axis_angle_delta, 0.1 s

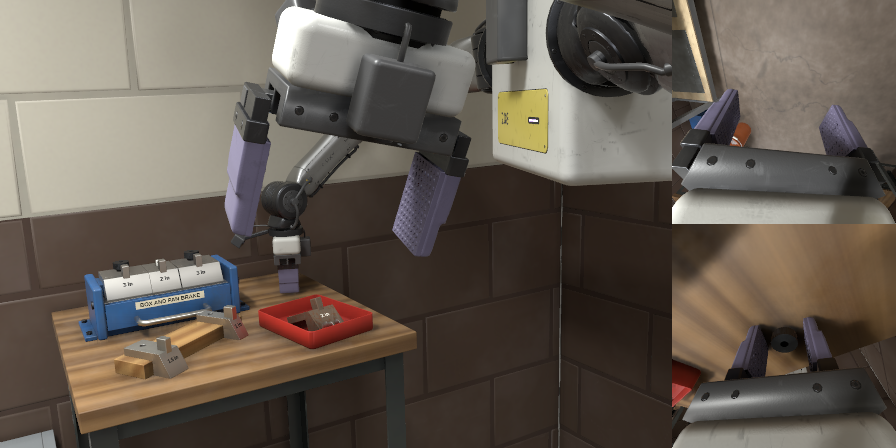R 426 -469 16, 0 0 -100, 6 -100 0, 44. L 328 452 310, 28 -16 -95, -93 -30 -23, 94. Base. Camera 327 812 371, 0 -98 -18, -100 1 -5

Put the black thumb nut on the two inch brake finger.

right position: 0.0 0.0 0.0; rotation: 0.19 0.05 -0.98 0.1; gripper: 1.8
base: 0.0 0.0 0.0
